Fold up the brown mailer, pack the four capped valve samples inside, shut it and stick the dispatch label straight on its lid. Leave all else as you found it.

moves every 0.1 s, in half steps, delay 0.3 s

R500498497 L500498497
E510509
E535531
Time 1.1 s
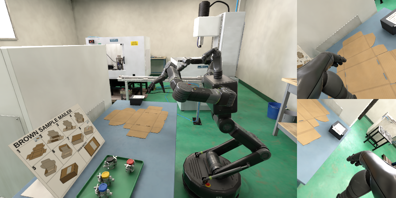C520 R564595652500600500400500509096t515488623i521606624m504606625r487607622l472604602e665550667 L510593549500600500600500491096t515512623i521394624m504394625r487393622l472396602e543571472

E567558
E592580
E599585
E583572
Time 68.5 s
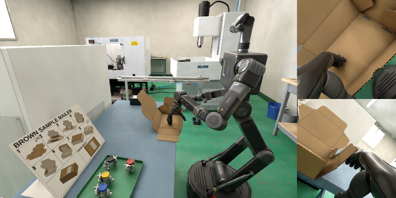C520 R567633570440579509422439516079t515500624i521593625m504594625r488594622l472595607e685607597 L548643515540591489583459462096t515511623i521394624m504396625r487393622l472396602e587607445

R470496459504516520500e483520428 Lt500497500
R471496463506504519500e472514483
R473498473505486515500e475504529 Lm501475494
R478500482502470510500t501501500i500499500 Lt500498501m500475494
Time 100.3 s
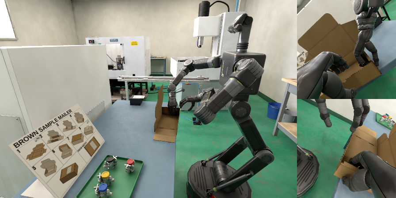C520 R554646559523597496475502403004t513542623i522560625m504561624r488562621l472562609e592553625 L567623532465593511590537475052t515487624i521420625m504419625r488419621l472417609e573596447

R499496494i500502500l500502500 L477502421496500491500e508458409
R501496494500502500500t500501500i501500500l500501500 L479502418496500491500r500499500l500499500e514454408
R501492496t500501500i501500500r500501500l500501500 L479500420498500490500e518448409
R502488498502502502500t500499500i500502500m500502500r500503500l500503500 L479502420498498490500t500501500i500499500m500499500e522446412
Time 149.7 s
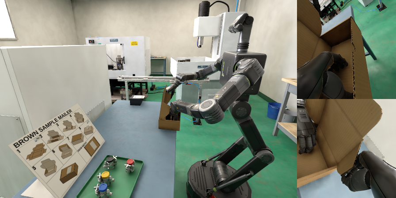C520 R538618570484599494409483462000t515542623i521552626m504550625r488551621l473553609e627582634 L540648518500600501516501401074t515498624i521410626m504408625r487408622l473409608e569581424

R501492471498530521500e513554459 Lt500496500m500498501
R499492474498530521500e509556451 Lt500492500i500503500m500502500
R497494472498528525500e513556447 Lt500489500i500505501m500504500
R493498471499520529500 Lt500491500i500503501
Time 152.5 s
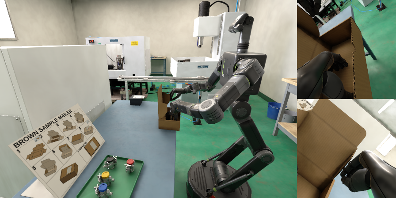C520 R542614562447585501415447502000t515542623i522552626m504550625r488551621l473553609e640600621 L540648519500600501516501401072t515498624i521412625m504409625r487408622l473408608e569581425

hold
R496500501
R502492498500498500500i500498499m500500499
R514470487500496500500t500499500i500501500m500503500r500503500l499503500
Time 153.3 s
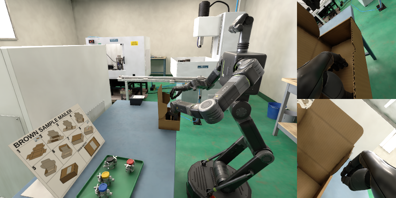C520 R545610562450586500414450500000t515542624i521553626m504551625r488552621l473554609e639599623 L540648519500600501516501401072t515498624i521412625m504409625r487408622l473408608e569581425

R483436477501506492500t500497501i500502499m500503500r500504500l501504500e419502468
R454428474499514486500t501494501i500506500m500507501r500507500l500507500e379502439
R436422471499520482500m500504500r500504500l500504500e357490417
R429418470498522480500t500494500i500506500m500506500r500506500l500506500e353470409
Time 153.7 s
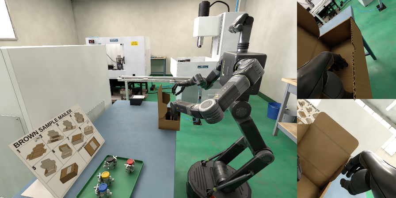C520 R548598558451587499413451498013t514532624i521561625m504560625r488561621l472563609e629599620 L540648519500600501516501401072t515498624i521412625m504409625r487408622l473408608e569581425

R429418470498524480500t500498500i500503500m500503500r500502500l500502500e366450411
R430422474498522480500t500495500i500505500m500506500r500505500l500505500e381436418
R430444482499518484500t500497500i500503500m500503500r500503500l500503500e415436447
R431490501498510488500e460462479
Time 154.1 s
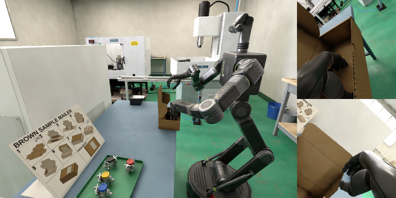C520 R536582552463593504408463511025t515527625i521567625m504567625r488567621l473569609e599593602 L540648519500600501516501401072t515498624i521412625m504409625r487408622l473408608e569581425

R443528511499502492500t500501500i500499500m500498500r500499500l500499500
R470550512i500498500
R493550505t500504500i500496500m500496500r500496500l500496500
R502542502t500508498i500496499m500499499
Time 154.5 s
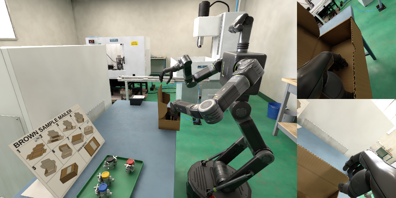C520 R521575549475597506406474522032t515524625i521570625m504570625r488571621l473573609e588584594 L540648519500600501516501401072t515497624i521412625m504409625r487408622l473408608e569581425

R502528500501500504500t500502500i500498500m500498500r500499500l500499500
Rt500502500i500499500r500496500l500496500
R500504502t501508498i500495499m500497500r500494500l500494500
R500500502500500502500t500503500i500496500m500497500r500497500l500496500
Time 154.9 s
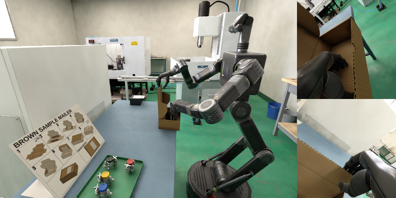C520 R519584550475597506406474521022t515530624i521566625m504567625r488567621l473569609e592589596 L540648519500600501516501401072t515498624i521412625m504409625r487408622l473408608e569581425

Rt500502500i500496500m500495500r500495500l500494500
R500500500500500502500t499500501i500497500m500496500r500495500
Rt500502501i500496500m500495500l500494500
R498500502500500502500t500503500i500496500m500495500r500495500l500494500
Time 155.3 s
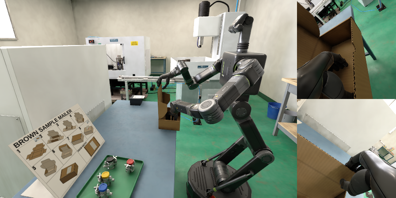C520 R520585550473596507406472521015t515533623i521562625m504564625r488563621l473564609e593590596 L540648519500600501516501401072t515498624i521412625m504409625r487408622l473408608e569581425

Rt500504500i500497500m500495500r500495500l500494500
R500500500t500505500i500496500m500495500r500495500l500495500
Ri500496500m500495500r500495500
Rt500499500i500496500m500495500r500499500
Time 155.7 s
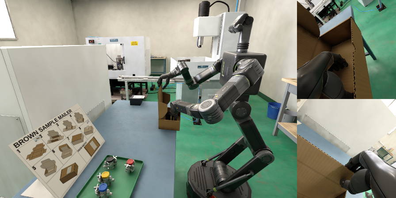C520 R519585550472596507407471521008t515535624i521558625m504558625r487556622l473557610e593590596 L540648519500600501516501401072t515498624i521412625m504409625r487408622l473408608e569581425

Ri500496500r500500499
R502502500501500508500t501512496i499497498m500498498r501497499l500498499
R510502498504500524500t502525491i499492496m500497497r501497499
R516504497507500535500t504533485i499487493m500494496r501496498
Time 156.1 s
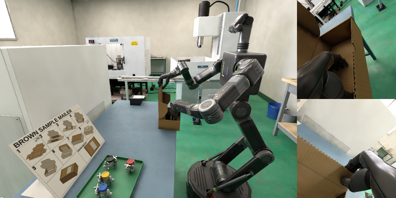C520 R520585550472596507407471521002t515536625i521553625m504552626r487554622l472553610e593590596 L540648519500600501516501401072t515498624i521412625m504409625r487408622l473408608e569581425

R518504497507502539500t504530486m501492496r501494497l501499500e539524525
R518506497509502537500i499485493m501491495
R518506497509500537500
R518510497509500539500
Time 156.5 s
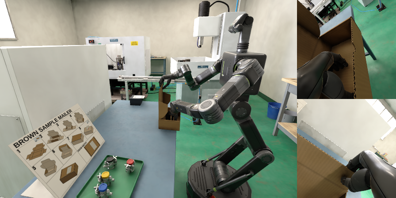C520 R521585550455589510414454519000t515540624i522553625m503553625r488555622l472552609e600594600 L540648519500600501516501401072t515498624i521412625m504409625r487408622l473408608e569581425

R515512495509500539500
R515516495509500539500
R513518495509500539500e539516513
R513520495510500541500e533512512
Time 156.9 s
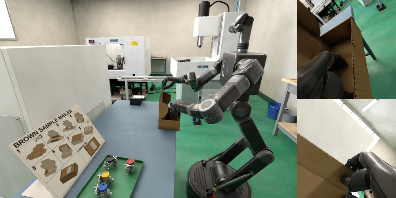C520 R525586549432572516430431516000t516540624i526552625m504553625r488554622l472551609e608599604 L540648519500600501516501401072t515498624i521412625m504409625r487408622l473408608e569581425

R509524496509500539500e528512507
R508526497509500539500e525512502
R506528497509502539500t503528487i494484493m501491496e518510499
R504530497509502537500
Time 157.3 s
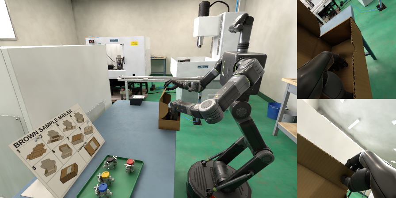C520 R528588548415549519453413511000t516540624i526552625m504553625r488555622l472551609e616602607 L540648519500600501516501401072t515498624i521412625m504409625r487408622l473408608e569581425

R502530498509500537500
R505534495508498533500t502516494i494491496m500495498r500496498
R513542492507492525500t500501500i499499500m500499500r500499500
R518550487503488518500t500499500i500500499m500501500r500501500l500501500
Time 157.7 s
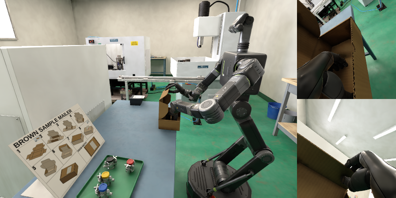C520 R530591548405522522479402505000t516541624i527552625m505553625r488555622l472551609e619604606 L540648519500600501516501401072t515498624i521412625m504409625r487408622l473408608e569581425

R521556484502488512500t501498500i502501499m500501499r500502500l500502500
R515550483501488506500t501500500i500498499m500498499r500499500l501501500
R504536489500492498500t500499500i500498499m500498499r501500500l502501500
R493526495499496492500t500494500i499503500m500503499r501504500l501506500
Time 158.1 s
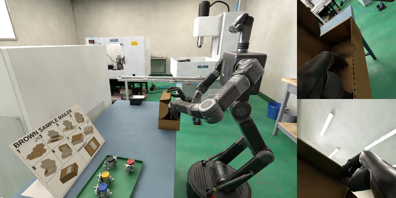C520 R534598546401502517498400501001t515540624i527556626m505556627r488556623l471552609e620605605 L540648519500600501516501401072t515498624i521412625m504409625r487408622l473408608e569581425

R489524496500496488500t500489500i497509500m500508499r501507499l500513500
R485520497499496486500t500495500i495502499m500500497r500505499l500508500
R484518499499496484500t500493500i494505499m500502497r500506498l500507500
R480518502497496484500t500497500m500498497r499504498l500506500
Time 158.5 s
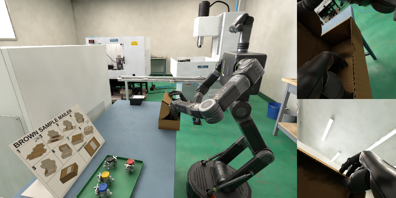C520 R536604544401503511497400500012t516535624i527560626m504563627r488561623l472556609e621606605 L540648519500600501516501401072t515498624i521412625m504409625r487408622l473408608e569581425

R478518502499496484500t500493500i495508498m500503497r499507498l501509500
R474520503498496480500t500496500i496505498m500499497l500507500
R469520506498496476500t500493500i496507499m500501498r500505501l500508500e490490510
R461518509499498472500t500494500i500505501m500500499r500504501l500506500e486488513
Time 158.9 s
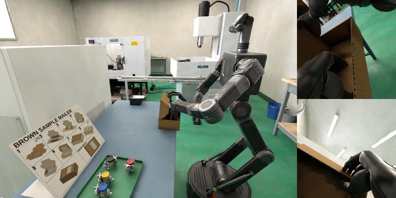C520 R533607543401512507488401501028t515527624i521568625m504572626r488569621l472567609e621605606 L540648519500600501516501401072t515498624i521412625m504409625r487408622l473408608e569581425

R454518515498500468500i503503501m500499499l500505500e486488511
R452518515498500468500i503500501
R454514515498500470500i502499501m500495500
R477506506498500478500r501499500
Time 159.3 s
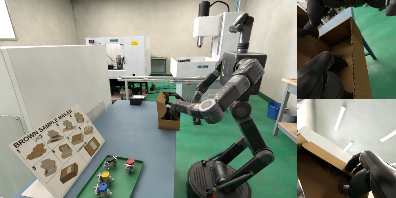C520 R527611544404529505471404501042t515520624i518576624m504578624r487576621l472576609e619603608 L540648519500600501516501401072t515498624i521412625m504409625r487408622l473408608e569581425

R513494495499500492500m500495501
R543482488501498504500r500499500
R552478484499498508500
R550474485499498506500m500499501e518502509
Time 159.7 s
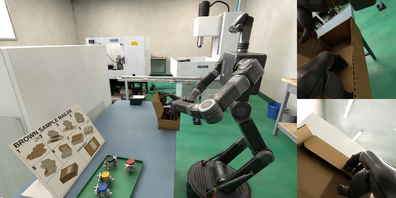C520 R522614545411545504455411502042t515519624i521576626m504576624r488576621l472578609e618602609 L540648519500600501516501401072t515498624i521412625m504409625r487408622l473408608e569581425

R543464488501500504500
R531452492500500500500
R518444497498500490500
R518450497499500484500m500501500
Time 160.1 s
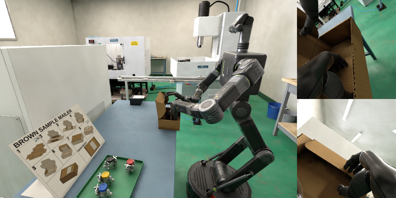C520 R533609542409541503459409501041t515519624i521575626m504574625r487576621l472578609e622603611 L540648519500600501516501401072t515498624i521412625m504409625r487408622l473408608e569581425

R535470492499500484500e503498506
R551488489499500486500m500502500e513504502
R557496488499500486500e518510497
R545498490500500490500
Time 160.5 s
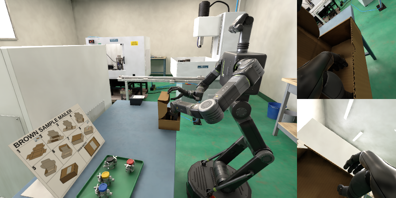C520 R538598541412548503452412502041t515519624i521575626m504574625r487576621l472578609e623602613 L540648519500600501516501401072t515498624i521412625m504409625r487408622l473408608e569581425

R521498494
R504498499
hold
hold
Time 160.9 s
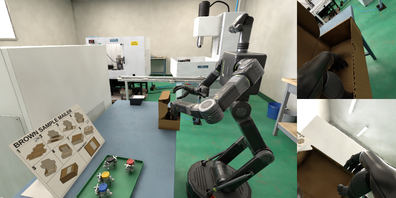C520 R549598538417555503445417502042t515519624i521575626m504575625r487576621l472578609e626604612 L540648519500600501516501401072t515498624i521412625m504409625r487408622l473408608e569581425

hold
hold
R496502501
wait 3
R506506497499504494500t500502500i500498500m500499500r500498500l500498500 L507500493498498500500
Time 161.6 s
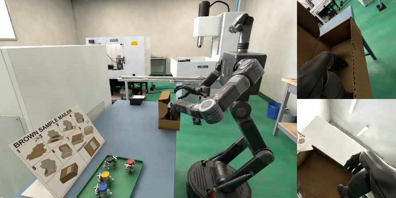C520 R549598538417555503445417502042t515519624i521575626m504575625r487576621l472578609e626604612 L540648519500600501516501401072t515498624i521412625m504409625r487408622l473408608e569581425

R511512494500506488500t500508499i500495499m500498499r500497500l500497500 L508476490500494500500t500496500i500501500m500502500r500502500l499500500
R515516491499506486500t500502500i500498500m500499500 L509442492504482501500t500492500i500504500m500503500e505480471
R517514493497506486500t500509498i500495499m500497499r500497500l500497500 L511416492506470501500t500488500i500506500m500504500r500503500l500501500
R519514492497508486500t500500501i500499500m500499500 L512410490507464503500t500501500i501500500m500501501
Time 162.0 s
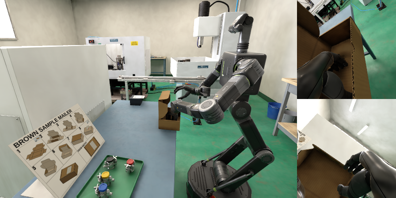C520 R550600538419559504441419503038t515521624i521573625m504574625r487574621l472576609e627605610 L541647517500600500518500402071t515496624i521410625m504410625r487409622l473409608e570580423

R519516492497508486500t500502500i500498500r500497500l500497500 L513416483507462503500t500502500i500501500m500502501r500502500l500501500
R517516493499508486500t501510498i500494499m500497500 L520444464509462504500t500504500r500502500l499497499
R515516495499508486500t500501500i500497500r500497500l500497500 L528474442511462506500t500499500i500503500m500503500r500502500l499498499
R517514493498506488500m500496501 L534488431511464506500t500497500i500502500m500501500r500504500l499500499
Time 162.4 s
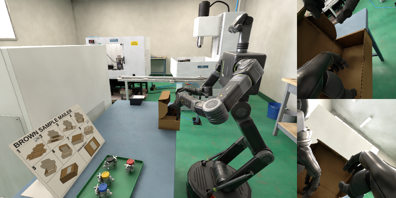C520 R554603536426567507434426508032t515525624i521570625m504573625r487571621l472573609e628608605 L543629515497600505541505409063t515491625i521414625m504413625r487412622l474414610e573577415

R517516493498506488500t500501500i500499500m500499500r500498500l501497500e500510480 L531488427512464508500t500489499i500505500m500503499r500506500l499503499
R517516493499508486500t501514496i500494498m500497499e500510478 L516488422510468508500t500496500i500503500m500505500r500504500l499499499
R515516495499508486500t500501501i500498501m500496500r500497500l500497500 L498488413507474507500t500493500i500505500m500504500r500506500l499503499
R513516495497506486500t499500500i500500501m500498500 L481488406507478507500t500500501i500502500m500501500r500502500l499498499
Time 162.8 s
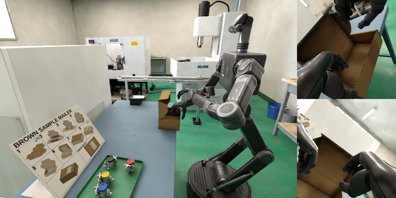C520 R557607535433574510427432512025t515528624i521567625m504569625r487568621l472570609e629611601 L548625501490599512564516425057t515488624i521417625m504415625r487416622l473416611e587576401

R513520494498506488500t499493502i500503501m500500501r500499500l500499500 L475488407505478507500t500497500i500505500m500505500r500505500l500503500
R514536479499504492500i501500500m500499500 L467488433503480508500i500504500r500504500l500504500
R514554465 L463490464503482506500t500496500i500505500m500505500r500505500
R513564459i500499500e513512469 L460492481503484504500i500504500m500505500r500504500l500504500
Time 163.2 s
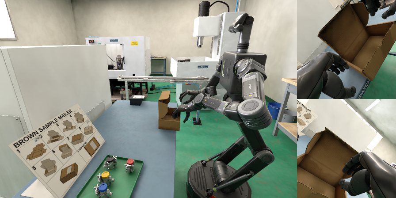C520 R561611533441580512422440517019t515532623i521565625m504566625r487565621l472567609e630613596 L545622482482597515575524439048t515483625i521422625m504420625r487421622l472416609e600564388

R511566459e510512468 L458490483503484504500t500495499m500502499r500505500l500507500
R509564462e510510468 L458490483501484506500t500499500i500502500m500502500r500503500l500501500
R510564466e511508472 L458490483501482506500t500496500i500505500m500505500r500505500l500504500
R500560480e507504482 L460490483503482506500i500505500m500504500l500504500
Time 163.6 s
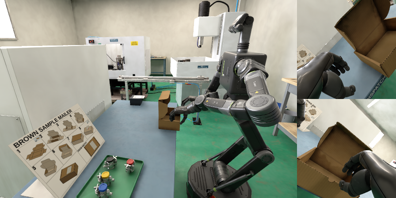C520 R564624525442581513421441517021t515529624i521564625m504565625r487566621l472567609e633616589 L537620475477596515582528449037t515479624i521427625m504426625r487427622l473423609e601562386

R491558498e503502493 L460490483503484506500t500496500i500505500m500505500r500505500l500504500
R487558505e500500498 L461490485503484506500t500496500i500504500m500504500l500504500
R487554506e498500498 L461490485501484504500t500496500m500504500l500505500
R481532508 L476494490500490502500t500494499i500503499m500501500
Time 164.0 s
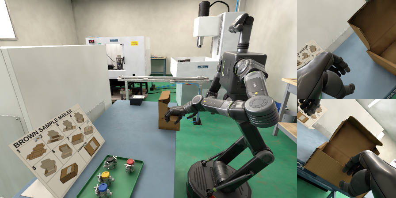C520 R564637520442580513421441517021t515529624i521564625m504565625r487566621l472567609e635617586 L528618471471595514586532460029t515475624i521432625m504431625r487432622l473428609e601564387

R473512507 Lt501486496i500508498m500503499r500501500
R461500509 Lt500498499i500501500m500501500
R451498511 Lt500495499i500503500m500502500
R446498514 Lt499507502i500496501m500500501
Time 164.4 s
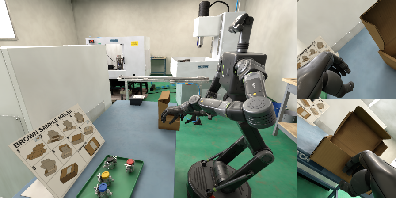C520 R560645521442581513421441517020t515529624i521564625m504565625r487566621l472567609e634617586 L523617468468594512588534467017t516467623i521438624m504434625r487434622l473433610e600565388

R442498515e465490500
R442498515e465490500
R444498514e469490500
R455500512e475492498
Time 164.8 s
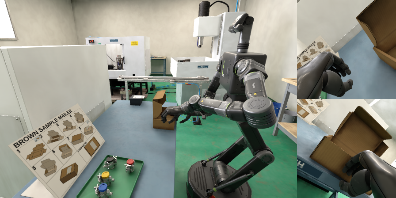C520 R549645523442581513421441517020t515529624i521564625m504564625r487566621l472567609e628615586 L523617468468594512588534467018t515469624i521437625m504435625r487435622l473433610e600565388

R474494511
R515476514500500498500m500501501
R547456526499498494500
R551448554498492490500
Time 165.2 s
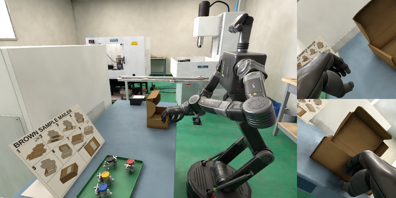C520 R540645525442581513421441517020t515529624i521564625m504564625r487566621l472567609e623613586 L523617469468594512588534467020t515471624i521436625m504435625r487435622l473433610e600565388

R537446581497490486500e520472596
R527446593497490484500e515458605
R524446595497488482500e517448605
R523448593499488482500e521438604
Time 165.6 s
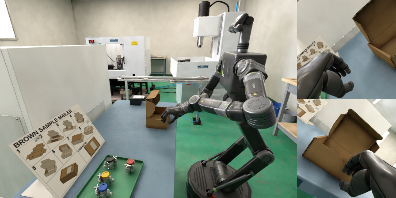C520 R549635535448585509417447514021t515529624i521564625m504565626r487566621l472567609e628611600 L523617469468594512588534467020t515471624i521436625m504435625r487435622l473433610e600565388

R521450594499490484500e522428600
R506460599498494488500e525422593
R489472604499498492500e527420582
R481480605499500494500e530420572
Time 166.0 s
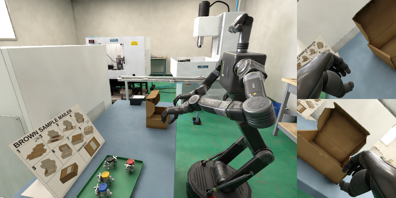C520 R554624555458591504410458508021t515529624i521564625m504565626r487566621l472567609e633598623 L523617469468594512588534467020t515471624i521436625m504435625r487435622l473433610e600565388

R479480606499500494500e532418563
R479480608501500494500e533416555
R480480599501500494500
R487486561
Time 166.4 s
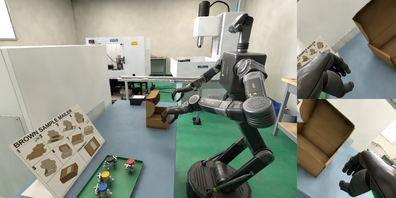C520 R551620577463593503407463507021t515529624i521564625m504565626r487566621l472567609e639580639 L523617469468594512588534467020t515471624i521436625m504435625r487435622l473433610e600565388

R496496523
hold
hold
hold
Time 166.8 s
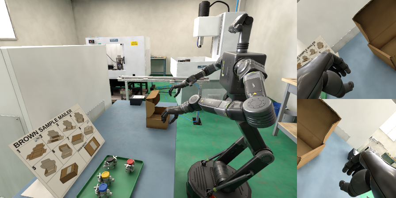C520 R549617591466594503406466507021t515529624i521564625m504565626r487566621l472567609e643570645 L523617469468594512588534467020t515471624i521436625m504435625r487435622l473433610e600565388

hold
hold
R502498498 L498500500
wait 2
L500498500
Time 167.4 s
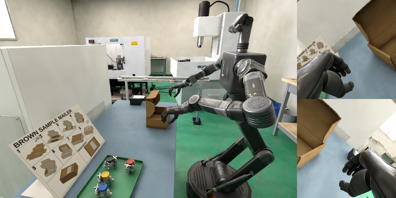C520 R549617591466594503406466507021t515529624i521564625m504565626r487566621l472567609e644570645 L523617469468594512588534467020t515471624i521436625m504435625r487435622l473433610e600565388

hold
B500502498
B500509492
B501518484
B502528476
B502536469
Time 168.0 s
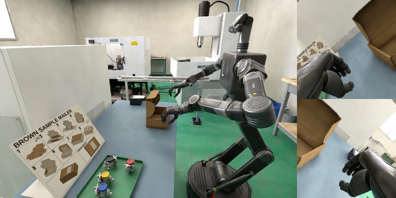C520 R549617591466594503406465507021t515529624i521564625m504565626r487566621l472567609e644570643 L523617469468594512588534467020t515471624i521436625m504435625r487435622l473433610e598565387

B503545462
B504551456
B505555451
B505558448
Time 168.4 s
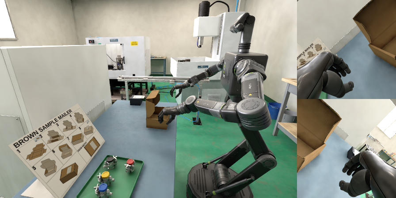C520 R552617585466594506407465515021t515529624i521564625m504565626r487566621l472567609e652570628 L516617466469594515585534460020t515471624i521436625m504435625r487435622l473433610e583565377

B505561446
B505561447
R498500501 B506561447
B505559449
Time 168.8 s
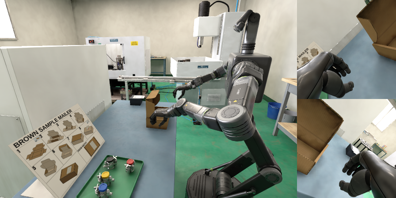C520 R557617574467594511411465529021t515529624i521564625m504565626r487566621l472567609e662570601 L503617462472594519578534448020t515471624i521436625m504435625r487435622l473433610e555565364

B504554453
B504547458
B504541464
B502534470
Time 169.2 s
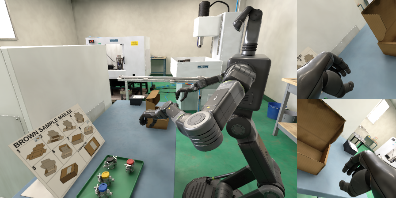C520 R559617562469594516416465542021t515529624i521564625m504565626r487566621l472567609e668570572 L488617459475594523569534436020t515471624i521436625m504435625r487435622l473433610e526565355

B501525478
B501515486
B501506494
hold
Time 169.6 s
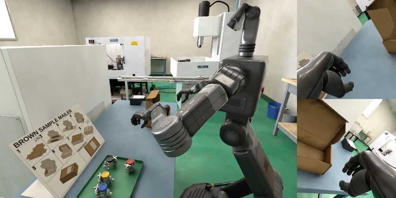C520 R560617554471594519421466551021t515529624i521564625m504565626r487566621l472567609e669570555 L479617459478594526562534429020t515471624i521436625m504435625r487435622l473433610e507565352

hold
hold
hold
hold
